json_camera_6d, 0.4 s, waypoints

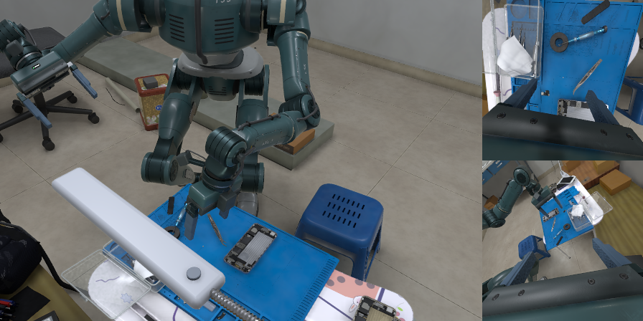R -386 -120 861, 66 75 4, -67 62 -41, 110. L -74 136 836, -22 78 59, 66 -33 67, 94. Camera 1196, 2 -79 -61
{"right": {"position": [-0.386, -0.120, 0.861], "rotation": [0.330, -0.249, -0.911, -0.671, 0.616, -0.412], "gripper": 0.110}, "left": {"position": [-0.074, 0.136, 0.836], "rotation": [-0.716, -0.539, 0.444, 0.663, -0.327, 0.673], "gripper": 0.094}}

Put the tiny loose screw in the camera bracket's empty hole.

{"right": {"position": [-0.386, -0.120, 0.861], "rotation": [0.330, -0.249, -0.911, -0.671, 0.616, -0.412], "gripper": 0.110}, "left": {"position": [-0.085, 0.155, 0.852], "rotation": [-0.772, -0.564, 0.291, 0.585, -0.453, 0.673], "gripper": 0.040}}
